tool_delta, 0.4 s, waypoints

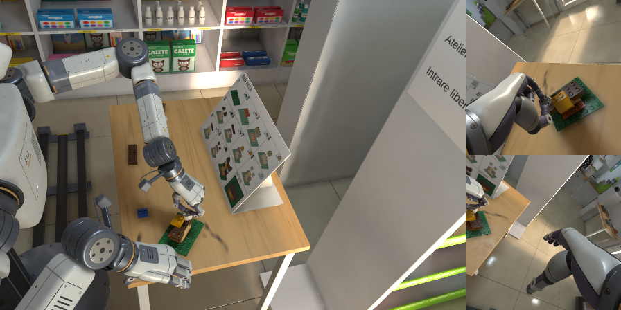R -67 768 357, 0 100 0, 97 0 25, 96, tips 15 -12 123, 21 106 124, 4 106 125, -13 107 122, -28 104 102. L -17 961 652, 1 100 0, -90 1 43, 8, tips 18 -31 107, 18 -62 108, 6 -45 63, -10 -42 56, -22 -42 51. Base. Camera 1035, 9 72 68, 99 -12 0

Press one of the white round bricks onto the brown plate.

R500501501t500500500 L500500491500500500510t499508501i499492499m500501503r500501502l501500501 B500500500
